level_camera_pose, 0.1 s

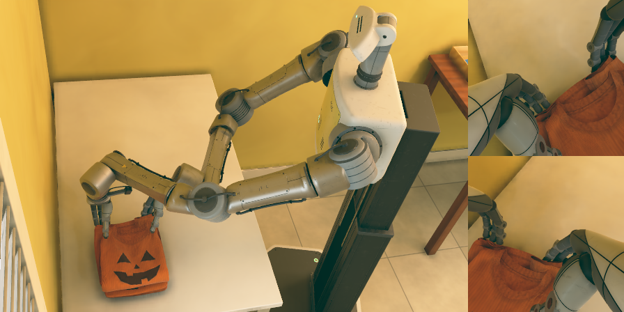R -92 1501 1094, -30 79 -54, -30 46 83, 66, tips 12 10 134, 25 92 136, 6 92 135, -11 93 131. L -221 1500 1063, 12 88 -45, 23 -47 -85, 67, tips 12 -9 134, 25 -92 136, 6 -93 135, -11 -92 132. Base. Camera 2365, 9 72 68, 99 -12 0
R477875524470579446470546583066t500500500i500500500m500500500r500500500 L445875516512588455523453415067t500500500i500500500m500500500r500500500 B500500500

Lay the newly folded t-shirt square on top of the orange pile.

R477875524470579447469545584067i500500499m499500500 L445875516512589456523455414067m500499500
